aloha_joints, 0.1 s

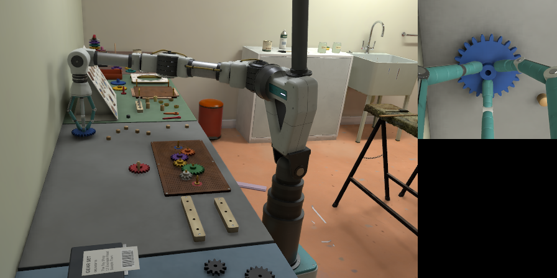R joints 98 43 -83 30 -96 93 18, 723 -496 35, 0 0 -100, -86 51 0, 18, tips 0 -14 199, 14 8 199, -14 8 199. Torso joints 242. Base. Camera 795 1099 625, -35 -86 -37, -93 35 6
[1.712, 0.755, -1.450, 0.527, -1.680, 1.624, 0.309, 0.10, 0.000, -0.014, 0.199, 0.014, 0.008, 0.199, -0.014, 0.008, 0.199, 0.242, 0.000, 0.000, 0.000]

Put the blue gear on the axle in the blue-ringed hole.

[1.763, 0.770, -1.453, 0.565, -1.687, 1.677, 0.331, 0.02, 0.000, -0.009, 0.198, 0.007, 0.003, 0.196, -0.006, 0.004, 0.196, 0.242, 0.000, 0.000, 0.000]
